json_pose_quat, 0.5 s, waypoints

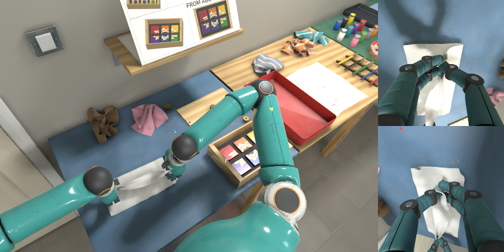R 424 -77 57, 31 5 -95, -95 8 -30, 0, tips 0 -5 147, 12 4 147, -12 7 147. L 461 131 53, 31 -6 -95, 95 -7 31, 0, tips 0 4 144, 12 -4 146, -12 -4 147. Base. Camera 33 137 862, 50 -38 -78, -56 -82 3
{"right": {"position": [0.424, -0.077, 0.057], "rotation": [0.132, -0.674, 0.722, -0.086], "gripper": 0.000, "thumb": [0.000, -0.005, 0.147], "index": [0.012, 0.004, 0.147], "middle": [-0.012, 0.007, 0.147]}, "left": {"position": [0.461, 0.131, 0.053], "rotation": [0.127, 0.725, 0.670, 0.095], "gripper": 0.000, "thumb": [0.000, 0.004, 0.144], "index": [0.012, -0.004, 0.146], "middle": [-0.012, -0.004, 0.147]}, "base": [0.000, 0.000, 0.000]}

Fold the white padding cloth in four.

{"right": {"position": [0.411, -0.078, 0.028], "rotation": [0.140, -0.674, 0.719, -0.094], "thumb": [0.000, 0.022, 0.130], "index": [0.012, -0.016, 0.136], "middle": [-0.012, -0.015, 0.136]}, "left": {"position": [0.455, 0.131, 0.026], "rotation": [0.135, 0.723, 0.670, 0.103], "thumb": [0.000, -0.017, 0.131], "index": [0.012, 0.014, 0.137], "middle": [-0.012, 0.013, 0.138]}}
